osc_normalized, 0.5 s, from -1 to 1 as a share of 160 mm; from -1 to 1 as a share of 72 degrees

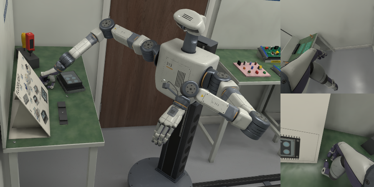R 450 -670 -2, 26 17 -95, 53 -85 -1, 8, tips 18 30 106, 18 64 108, 6 43 74, -10 40 66, -22 39 60. L 524 218 245, 0 0 -100, -100 0 0, 96, tips 15 12 123, 21 -106 124, 4 -106 125, -13 -107 122, -28 -104 102. Base. Camera 1523 749 1130, -70 -48 -53, -63 76 14

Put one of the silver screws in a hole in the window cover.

[0.000, 0.000, 0.000, 0.000, 0.000, 0.000, 1.00, 0.000, 0.031, -0.002, 0.007, -0.053, 0.001, 0.000, 0.000, 0.000, 0.000, 0.000, 0.000, 0.000, 0.000, 0.000, 0.000, 0.000, 0.000, 0.000, 0.000, 0.000, -1.00, 0.000, 0.000, 0.000, 0.000, 0.000, 0.000, 0.000, 0.000, 0.000, 0.000, 0.000, 0.000, 0.000, 0.000, 0.000, 0.000, 0.000, 0.000]
